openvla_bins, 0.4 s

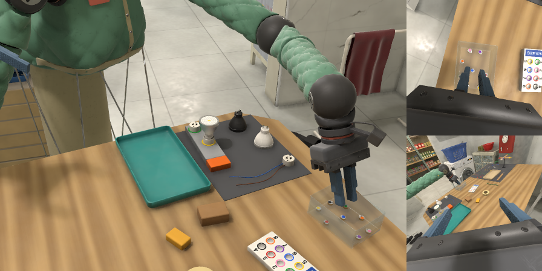R -364 -101 793, 88 46 -8, -35 53 -78, 110. L 288 125 892, 19 96 22, -88 27 -38, 21. Camera 665, 1 -82 -57

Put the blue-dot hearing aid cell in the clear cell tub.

128 128 128 128 128 128 255 116 63 111 128 127 129 198
